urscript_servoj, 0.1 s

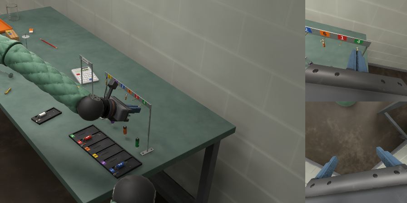R joints 110 28 -86 109 -69 97 -98, 641 24 213, 0 0 -100, 0 100 0, 110. L joints 18 118 -20 130 37 -64 -81, 626 659 205, 71 59 -37, 64 -77 0, 3. Torso joints 478. Camera 644 -521 998, 3 84 -54, 100 1 7
servoj([1.9238, 0.4916, -1.4972, 1.8946, -1.2014, 1.6922, -1.7040]) # right
rq_move(0) # right
servoj([0.3197, 2.0580, -0.3559, 2.2751, 0.6434, -1.1100, -1.4151]) # left
rq_move(247) # left
set_torso([0.478])

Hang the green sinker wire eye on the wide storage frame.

servoj([0.3105, 2.0511, -0.3533, 2.2682, 0.6349, -1.1090, -1.4147]) # left
rq_move(243) # left
